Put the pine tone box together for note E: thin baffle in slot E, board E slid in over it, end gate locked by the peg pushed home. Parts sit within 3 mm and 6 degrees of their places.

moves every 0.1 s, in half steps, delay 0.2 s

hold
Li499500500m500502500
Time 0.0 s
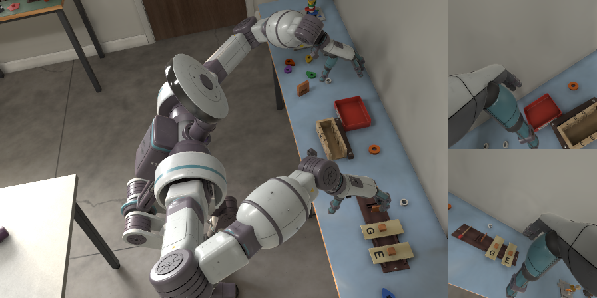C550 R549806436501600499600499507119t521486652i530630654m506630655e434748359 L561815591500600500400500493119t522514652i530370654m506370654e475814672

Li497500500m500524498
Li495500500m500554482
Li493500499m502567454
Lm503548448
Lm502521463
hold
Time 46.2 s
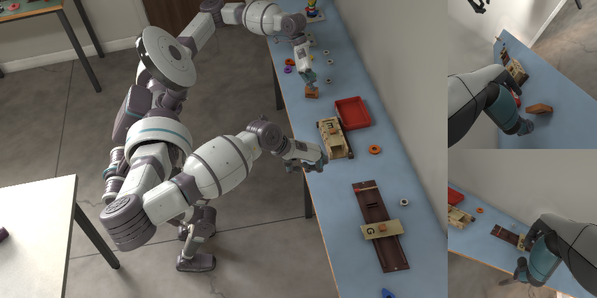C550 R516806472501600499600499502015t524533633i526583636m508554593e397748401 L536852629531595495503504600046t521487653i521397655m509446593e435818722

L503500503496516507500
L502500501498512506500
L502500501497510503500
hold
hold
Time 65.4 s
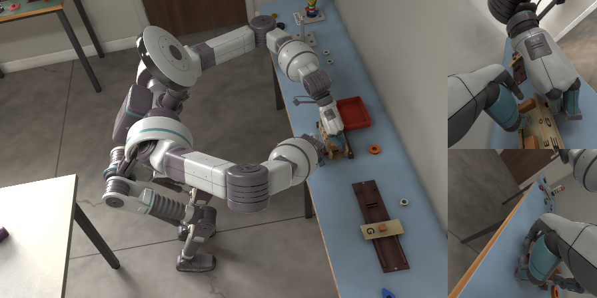C550 R532873540541591505487501599018t524531634i526584635m509554591e470759430 L552860544527596496477511597025t521475653i522412655m509448589e490818676

R476424497e454474473 L502486501t500498500m500499502
R486438498e464486477 L502472501t500498500m500499501
R490458499e478494486 L499458504
R494478500e488498492 L497446513
L497434524
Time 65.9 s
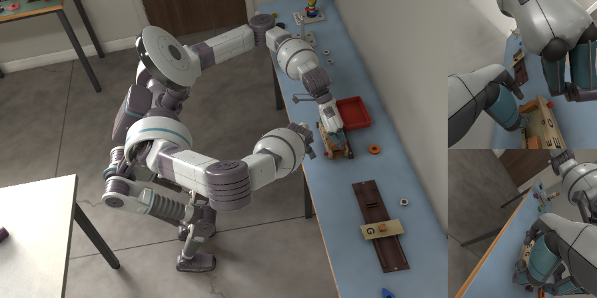C550 R526857539541591505487501599023t525528634i525588635m509554593e460752426 L552855545527596496477511597024t522473653i522412655m508446593e489815676

R500498500 L496436529
L495446527e489470519
L496462520
L497476513
L499486507
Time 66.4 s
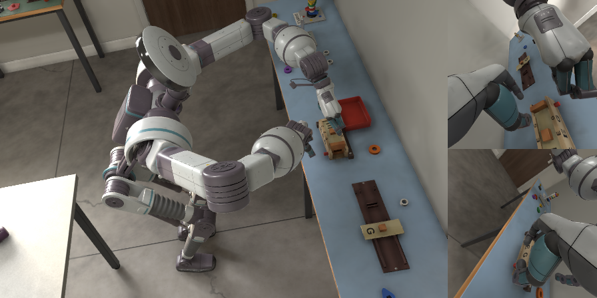C550 R525856539541591505487501599023t525528634i525588635m509554593e460752425 L551841551527596496477511597024t522473653i522412655m508446593e487808681

hold
hold
L500500500
hold
hold
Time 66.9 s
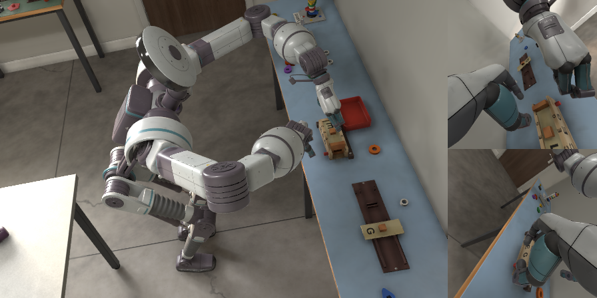C550 R526856539541591505487501599023t525528634i525588635m509554593e460752425 L551839552527596496477511597024t522473653i522412655m508446593e487808681

hold
hold
hold
hold
hold
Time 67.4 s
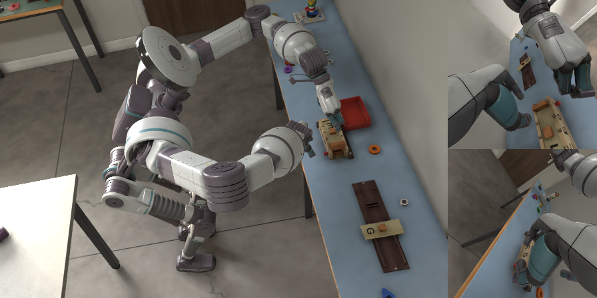C550 R526856539541591505487501599023t525528634i525588635m509554593e460752425 L551839552527596496477511597024t522473653i522412655m508446593e487808681

done
